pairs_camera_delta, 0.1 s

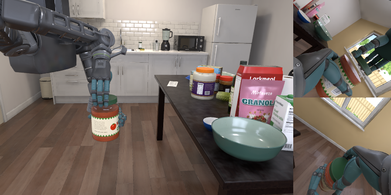R -144 5 711, -2 96 30, 9 30 -95, 84, tips 15 -2 124, 21 95 125, 4 97 125, -12 97 122. L -148 71 735, -8 24 -97, -100 -6 7, 93, tips 14 9 124, 19 -100 126, 3 -99 126, -14 -99 122. Base. Camera 423, 2 -95 -30

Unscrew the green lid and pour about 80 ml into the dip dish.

R: position x=+0 y=+0 z=-1 grip=-17 thumb thumb_x=+0 thumb_y=+1 thumb_z=+0 index index_x=+0 index_y=-1 index_z=+0 middle middle_x=+0 middle_y=-5 middle_z=+0 ring ring_x=+0 ring_y=-5 ring_z=+0 | L: position x=+0 y=-1 z=-1 rotation rx=-0.1 ry=+0.0 rz=+0.0 grip=-15 thumb thumb_x=+4 thumb_y=-48 thumb_z=+1 index index_x=+0 index_y=+21 index_z=+2 middle middle_x=+2 middle_y=+20 middle_z=-1 ring ring_x=+2 ring_y=+10 ring_z=+1 | base forward=+0 left=+0 turn_left=+0.0
